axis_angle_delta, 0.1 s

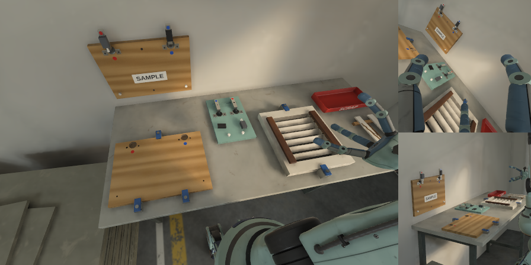R 244 -230 319, 89 45 -7, 45 -87 21, 142, tips 0 -82 147, 71 41 147, -71 41 147. Base. Camera 42 197 679, 55 -10 -83, -17 -98 0

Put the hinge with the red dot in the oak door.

position: 1.3 0.2 -0.7; rotation: -0.69 0.51 0.51 7.8; gripper: 12.8; thumb: 0.0 1.2 0.0; index: -1.0 -0.6 0.0; middle: 1.0 -0.6 0.0
base: 0.0 0.0 0.0
